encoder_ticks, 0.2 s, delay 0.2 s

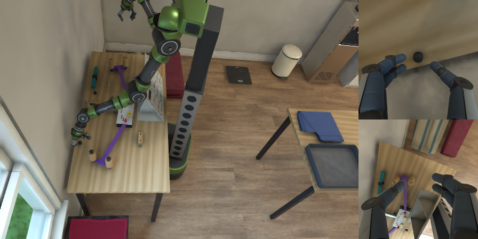R joints 29 8 124 36 -107 127, 472 -375 1186, 5 -9 -99, -77 -64 2, 53, tips 0 -36 145, 12 35 147, -12 35 146. L joints 29 15 54 -33 -44 -109, 511 484 840, 12 -9 -99, 21 98 -6, 47, tips 0 32 146, 12 -32 147, -12 -31 147. Torso joints 831. Base. Camera -73 1293 2446, 0 -59 -81, -97 -20 15
2377,2140,3461,2453,828,3499,53,0,-36,145,12,35,147,-12,35,146,2378,2221,2665,1673,1550,810,47,0,32,146,12,-32,147,-12,-31,147,831,0,0,2048

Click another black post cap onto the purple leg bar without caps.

2377,2140,3461,2453,828,3499,54,0,-35,145,12,35,147,-12,36,146,2377,2254,2561,1625,1609,877,31,0,23,146,12,-24,147,-12,-24,147,831,0,0,2048
